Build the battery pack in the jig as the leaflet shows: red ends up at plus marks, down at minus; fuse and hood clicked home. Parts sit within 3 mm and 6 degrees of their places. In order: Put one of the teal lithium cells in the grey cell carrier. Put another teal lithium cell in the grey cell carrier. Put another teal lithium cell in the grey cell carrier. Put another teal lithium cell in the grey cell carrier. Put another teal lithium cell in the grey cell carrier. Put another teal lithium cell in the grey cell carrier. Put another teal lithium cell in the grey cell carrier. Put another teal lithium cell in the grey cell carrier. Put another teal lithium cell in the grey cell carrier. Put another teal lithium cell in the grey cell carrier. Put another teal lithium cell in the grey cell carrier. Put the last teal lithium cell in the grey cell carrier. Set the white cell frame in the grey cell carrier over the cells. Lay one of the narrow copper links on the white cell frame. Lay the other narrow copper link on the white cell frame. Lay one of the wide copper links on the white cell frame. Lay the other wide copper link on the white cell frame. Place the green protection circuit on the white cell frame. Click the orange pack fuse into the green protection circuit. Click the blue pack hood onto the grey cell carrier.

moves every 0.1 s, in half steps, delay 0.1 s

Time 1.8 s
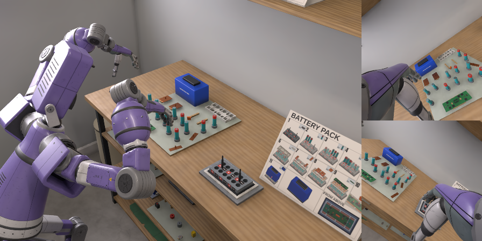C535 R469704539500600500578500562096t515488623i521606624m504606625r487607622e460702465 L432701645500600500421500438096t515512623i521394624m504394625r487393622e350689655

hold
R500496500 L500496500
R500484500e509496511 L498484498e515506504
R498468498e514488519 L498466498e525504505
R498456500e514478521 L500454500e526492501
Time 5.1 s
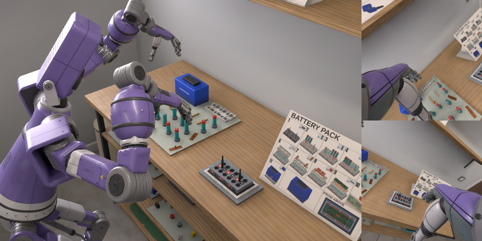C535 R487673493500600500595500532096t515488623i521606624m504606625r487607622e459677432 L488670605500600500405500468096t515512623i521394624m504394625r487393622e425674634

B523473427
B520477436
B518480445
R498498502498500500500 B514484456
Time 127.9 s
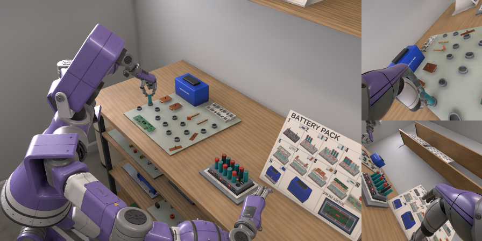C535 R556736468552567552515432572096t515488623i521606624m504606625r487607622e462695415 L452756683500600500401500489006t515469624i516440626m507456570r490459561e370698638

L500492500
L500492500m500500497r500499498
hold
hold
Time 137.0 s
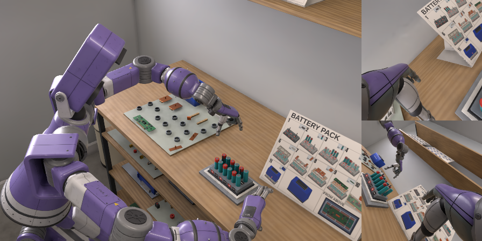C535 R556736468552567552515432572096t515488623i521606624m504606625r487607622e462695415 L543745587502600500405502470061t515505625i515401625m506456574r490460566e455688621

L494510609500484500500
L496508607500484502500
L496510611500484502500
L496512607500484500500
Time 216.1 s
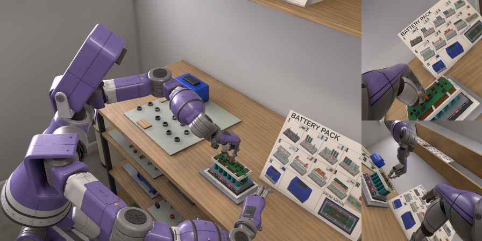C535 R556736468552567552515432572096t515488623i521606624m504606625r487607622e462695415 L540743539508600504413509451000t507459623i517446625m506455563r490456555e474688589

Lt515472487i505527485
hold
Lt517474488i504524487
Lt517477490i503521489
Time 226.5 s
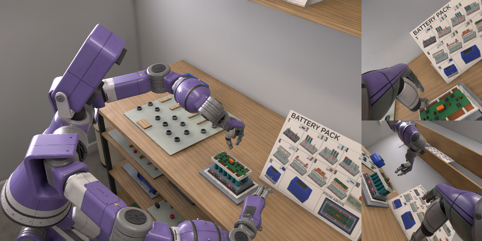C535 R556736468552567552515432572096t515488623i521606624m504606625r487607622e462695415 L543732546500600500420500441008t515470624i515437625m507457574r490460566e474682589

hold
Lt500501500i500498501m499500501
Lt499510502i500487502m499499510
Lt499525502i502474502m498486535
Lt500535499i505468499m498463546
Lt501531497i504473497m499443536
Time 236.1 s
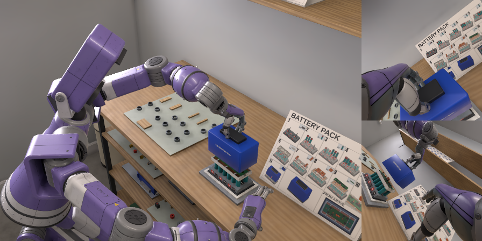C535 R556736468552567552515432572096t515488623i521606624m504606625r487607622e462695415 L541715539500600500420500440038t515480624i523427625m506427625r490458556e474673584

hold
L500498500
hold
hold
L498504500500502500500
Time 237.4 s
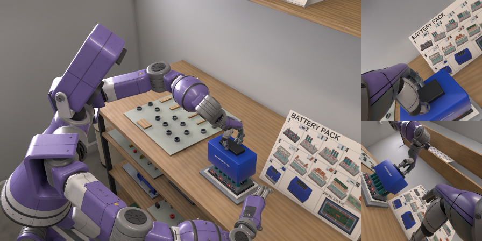C535 R556736468552567552515432572096t515488623i521606624m504606625r487607622e462695415 L541730540500600499419500442038t515480624i523427625m506427625r490458556e475681586

L500534500e504510496
L500524498t503462486m500520493r500499499
L500514500
L500506500
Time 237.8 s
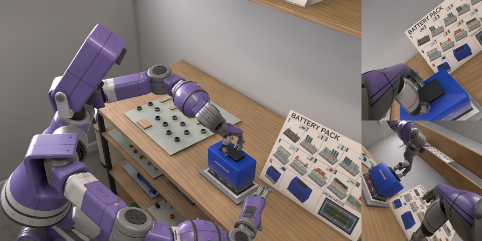C535 R556736468552567552515432572096t515488623i521606624m504606625r487607622e462695415 L541735539500600499419500442038t515480624i523428625m507427625r490457556e475682586

hold
hold
L500502500502496500500
L500504500502494500500
L498508500
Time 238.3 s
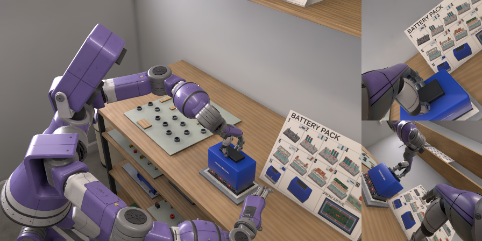C535 R556736468552567552515432572096t515488623i521606624m504606625r487607622e462695415 L541736540500600500420500440038t515480624i524428625m507427625r490457556e475683585

L498508500
L500512500
L500512500
L500514500
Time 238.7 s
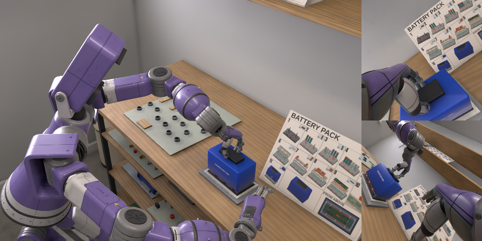C535 R556736468552567552515432572096t515488623i521606624m504606625r487607622e462695415 L541738540500600500420500440038t515480624i524428625m507427625r490457556e475684585

L500514500
hold
hold
hold
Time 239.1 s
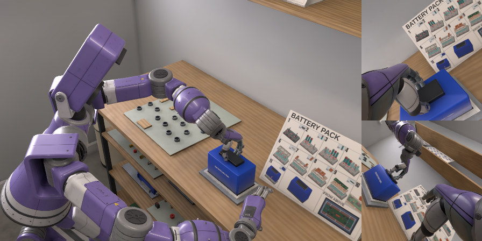C535 R556736468552567552515432572096t515488623i521606624m504606625r487607622e462695415 L541741540500600500420500440038t515480624i524428625m507427625r490457556e475686585

L500504500
L500510500
L498516500
L498522500
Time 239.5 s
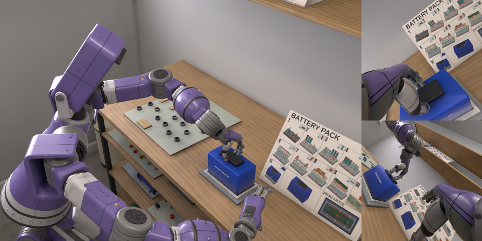C535 R556736468552567552515432572096t515488623i521606624m504606625r487607622e462695415 L541741540501600500420501440038t515480624i523428625m507427625r490457556e475686585

L500528500
L500532500
L498532500
L498528500
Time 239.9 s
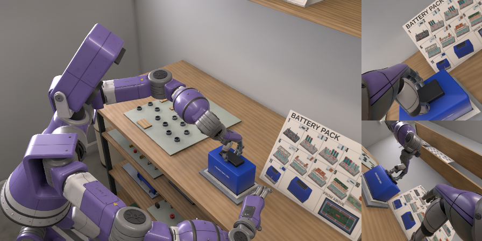C535 R556736468552567552515432572096t515488623i521606624m504606625r487607622e462695415 L541741540501600499420501439038t514480624i523428625m507428625r490457556e475687585

L498518500
L498506500
L498498500
L498492498
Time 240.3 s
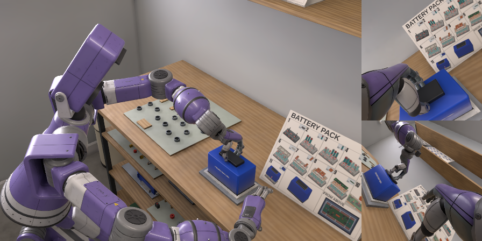C535 R556737468552567552516432572096t515488623i521606624m504606625r487607622e462695415 L541741540500600500420500440038t514480624i523428625m507427625r490457556e475687585

L498490498
hold
hold
L500496500500500500500t502479495i499510498m499510497
L500498500t500499500i500500501m500501500e502492496
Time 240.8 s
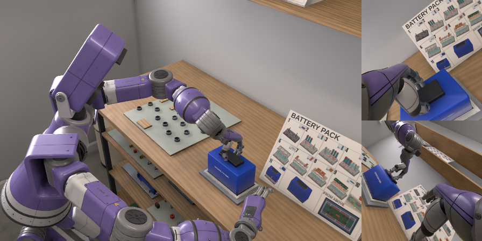C535 R556736468552567552515432572096t515488623i521606624m504606625r487607622e462695415 L541741540500600500420500440038t515480624i523428625m507427625r490457556e475686585

Lt500501500i500499500m500499500
L498500500t500501500i500499500m500499500
Lt500501499i500498499m500498499
Lt500502500i500498500m500498500
Lt500508500i500492500m500492500r500502504
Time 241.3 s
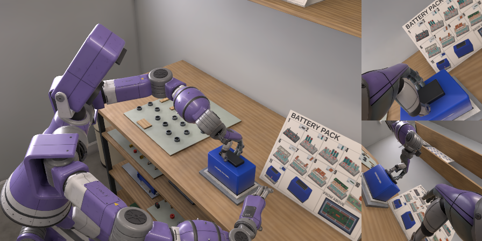C535 R556736468552567552515432572096t515488623i521606624m504606625r487607622e462695415 L541741540500600500420500440044t515483624i524425625m507424625r490457556e475685585

L500500500t500511500i500487500m500488500r500503506
L500490500t501511500i500488500m499489500r500503507
L500478500i500494500r500501506
L500458500t500503500
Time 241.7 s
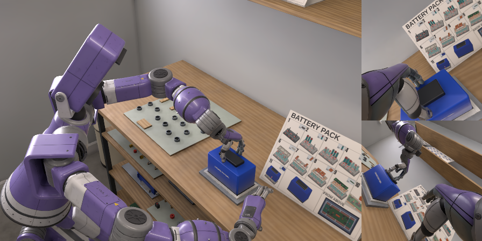C535 R556736468552567552515432572096t515488623i521606624m504606625r487607622e462695415 L541739540500600500420500440068t515495624i524411625m506412626r490460563e475684585

L496442500
L480426502r500500501
L462424506e488454521
L443432508
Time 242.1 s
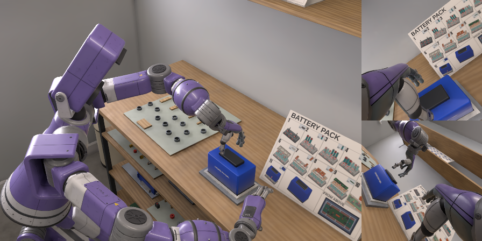C535 R556736468552567552515432572096t515488623i521606624m504606625r487607622e462695415 L539729540500600500420500440071t515496624i524411626m506411626r490460565e475680586

L427450512
L423460511
L429468510e480468534
L443476508e478458523
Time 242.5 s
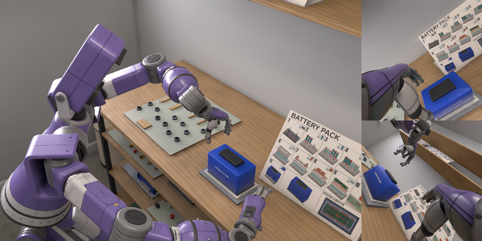C535 R556736468552567552515432572096t515488623i521606624m504606625r487607622e462695415 L526717542501600500420501440071t515496624i524411626m506411626r490460566e471673594

L458484507e481456512
L476494503
L492496501
hold
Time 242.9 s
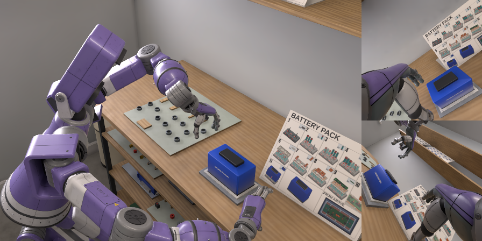C535 R556736468552567552515432572096t515488623i521606624m504606625r487607622e462695415 L516713543501600500420500440071t515496624i524411626m506411626r490460566e467666598

hold
hold
hold
hold
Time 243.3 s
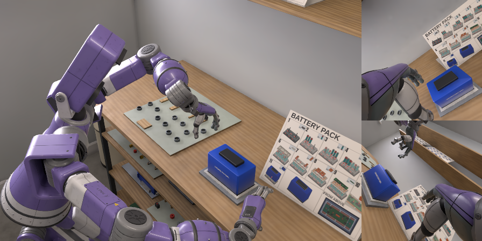C535 R556736468552567552515432572096t515488623i521606624m504606625r487607622e462695415 L516713543500600500420500440071t515496624i524411626m506411626r490460566e467666598

hold
hold
hold
hold
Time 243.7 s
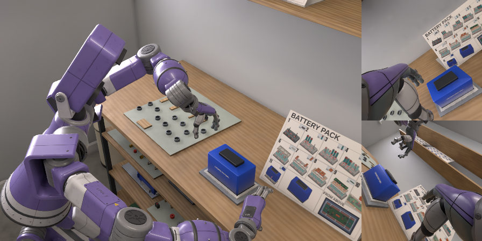C535 R556736468552567552515432572096t515488623i521606624m504606625r487607622e462695415 L516713543500600500420500440071t515496624i524411626m506411626r490460566e467666598

hold
hold
hold
hold
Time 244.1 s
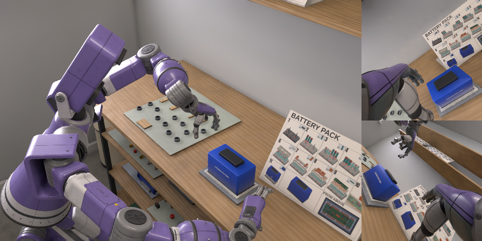C535 R556736468552567552515432572096t515488623i521606624m504606625r487607622e462695415 L516713543500600500420500440071t515496624i524411626m506411626r490460566e467666598

done
